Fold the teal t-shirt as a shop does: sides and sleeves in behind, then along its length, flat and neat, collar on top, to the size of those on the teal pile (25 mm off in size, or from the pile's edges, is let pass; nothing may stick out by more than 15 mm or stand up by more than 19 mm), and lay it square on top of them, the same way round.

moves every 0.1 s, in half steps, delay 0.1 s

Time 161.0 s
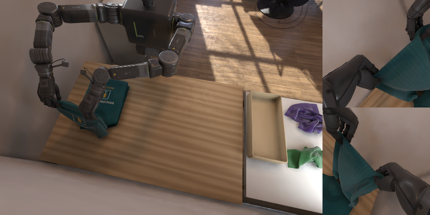C566 R368690343500599487500487401002t521562616i523581629m503577626r488576622l473578609e351650451 L410690323484595473548532582004t514469625i521449626m503450626r487452622l472452609e507659377

hold
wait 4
R504494503 L505490502
R504492503 L506484503
R506490503 L506478503
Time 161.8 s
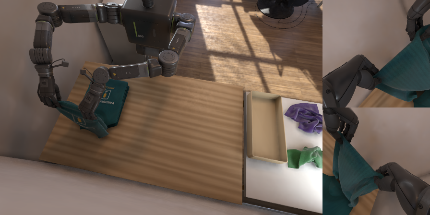C566 R368690343500599487500487401002t521562616i523581629m503577626r488576622l473578609e351650451 L410689323484595473548531582004t514469625i521449626m503450626r487452622l472452609e507659377

R506488503 L507474505
R506488503 L507470505
R506488503 L507470505
R506488503 L507470505
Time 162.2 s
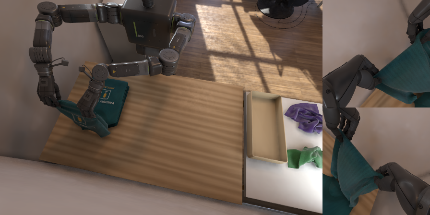C566 R368688344500599487499487401002t521562616i523581629m503577626r488576622l473578609e351650451 L411684323484595473548532582004t514469625i521449626m503450626r487452622l472452609e507657377

R506490503 L507472505
R505490502 L506476503
R505492502 L505480504
L505486504
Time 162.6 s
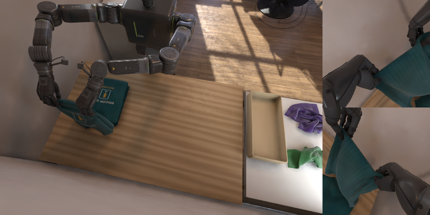C566 R369687343500599486500486401002t521562616i523581629m503577626r488576622l473578609e351649450 L411680324484595473548531582004t514469625i521449626m503450626r487452622l472452609e507655378

hold
hold
hold
hold
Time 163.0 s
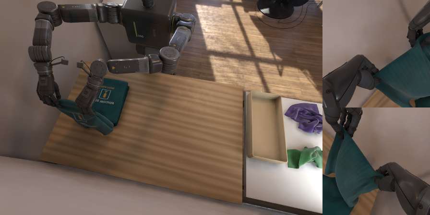C566 R369687343500599486500486401002t521562616i523581629m503577626r488576622l473578609e351649450 L411679324484595473548531582004t514469625i521449626m503450626r487452622l472452609e507654378

hold
hold
hold
hold
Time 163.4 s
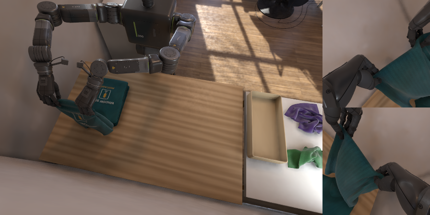C566 R369687343500599486500486401002t521562616i523581629m503577626r488576622l473578609e351649450 L411679324484595473548531582004t514469625i521449626m503450626r487452622l472452609e507654378

hold
R502488504498500501500 L505488502
R502478504496502500500 L503480501499500503500
R501470502 L503476501497500504500
R500470500497502499500 L504478503495500503500
R497472499496502500500 L503480501495500503500
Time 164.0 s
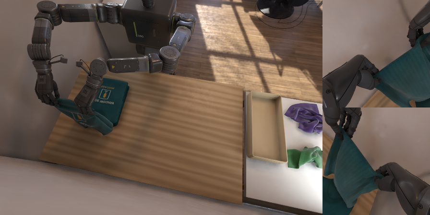C566 R369683343500599485499485401002t521562616i523581629m503577626r488576622l473578609e351648451 L411677324483595472548533582004t514469625i521449626m503450626r487452622l472452609e507653378

R495476498 L499482498495500503500
R489478497496502502500 L494484497494500506500
R485482492496504502500 L488486495494500506500
R477484490496504500500 L482490491493502504500
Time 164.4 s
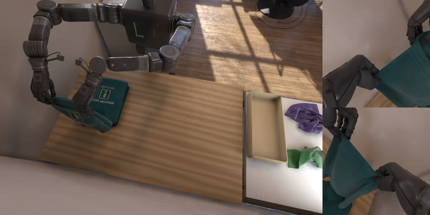C566 R367679342499598482498482402002t521562616i523581629m503577626r488576622l473578609e352647451 L410674324481593468547537580004t514469625i521449626m503450626r487452622l472452609e507652378

R473486487 L476492488491502505500
R468490487496504500500 L472494485493500504500
R470494486 L472494485494500506500
R473496487496504502500 L474494489
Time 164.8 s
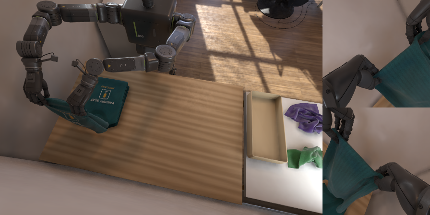C566 R361677339499598480495480402002t521562616i523581629m503577626r488576622l473578609e352648449 L404673321479591464547542578004t514469625i521449626m503450626r487452622l472452609e501653380

R476496488 L479496491495500503500
R477498490498504501500 L479498491
R477500492 L482498491496500502500
R480502492497504499500 L483498493
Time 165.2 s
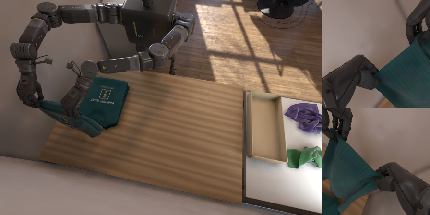C566 R355677336498598479493479403002t521562616i523581629m503577626r488576622l473578609e353648447 L398672318477589461546545576004t514469625i521449626m503450626r487452622l472452609e494654383

R483504493 L485498492497500504500
R486504494498502501500 L488498495
R488502495498502501500 L492498498
R495500498 L497498499498500501500
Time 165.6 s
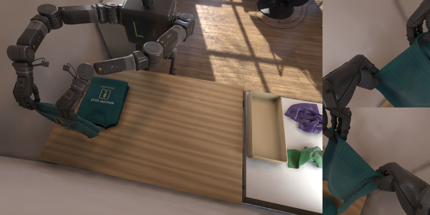C566 R351678334498598478491478403002t521562616i523581629m503577626r488576622l473578609e353650446 L393673316476589460546547576004t514468625i521449626m503450626r487452622l472452609e488655387

hold
R501496502
hold
hold
